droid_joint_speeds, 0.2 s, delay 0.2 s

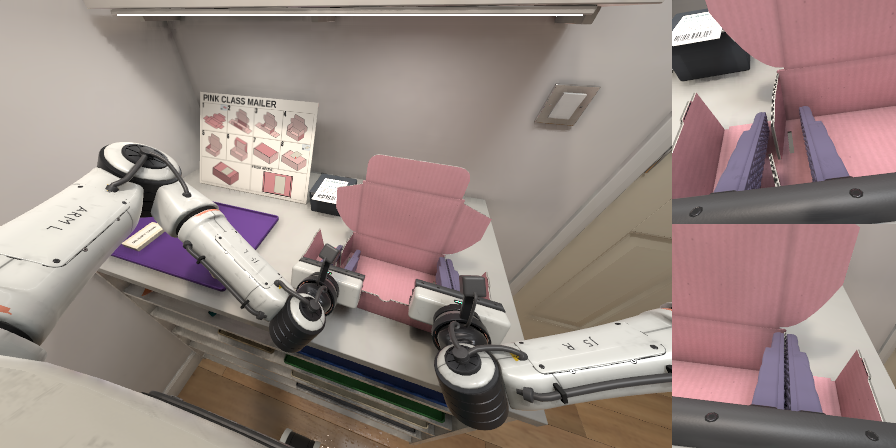R joints 87 26 -121 132 4 -103 120, 491 -110 63, 93 -5 -36, -5 -100 0, 2. L joints 88 28 -126 130 3 -91 120, 493 101 25, 90 -6 -44, -6 -100 1, 34. Torso joints 326. Base. Head 17 43. Camera 148 24 451, 70 22 -68, 30 -95 0

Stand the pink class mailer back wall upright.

[-0.05, -0.01, -0.03, -0.02, -0.11, -0.06, 0.00, 1.00, 0.00, 0.00, 0.00, 0.00, 0.00, 0.00, 0.00, 0.73, 0.000, 0.000, 0.000, 0.00, 0.00, 0.00]
